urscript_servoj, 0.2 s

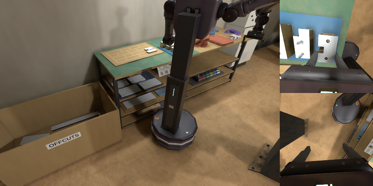R joints 14 119 -30 131 -61 13 123, 301 -414 1137, 0 0 -100, 0 100 0, 110. L joints 6 4 -7 91 39 -98 124, 473 246 930, 0 -1 -100, -41 -91 0, 54. Torso joints 911. Base. Camera -1261 -409 1635, 65 46 -61, 58 -82 0
servoj([0.2524, 2.0827, -0.5288, 2.2847, -1.0681, 0.2235, 2.1421]) # right
rq_move(0) # right
servoj([0.1131, 0.0710, -0.1281, 1.5826, 0.6862, -1.7134, 2.1587]) # left
rq_move(130) # left
set_torso([0.911])
set_base([0.000, 0.000, 0.0000])

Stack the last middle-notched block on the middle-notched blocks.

servoj([0.2532, 2.0833, -0.5296, 2.2857, -1.0677, 0.2235, 2.1424]) # right
servoj([0.1071, 0.0571, -0.1172, 1.5679, 0.6849, -1.6885, 2.1491]) # left
rq_move(153) # left
set_base([0.000, 0.000, -0.0003])
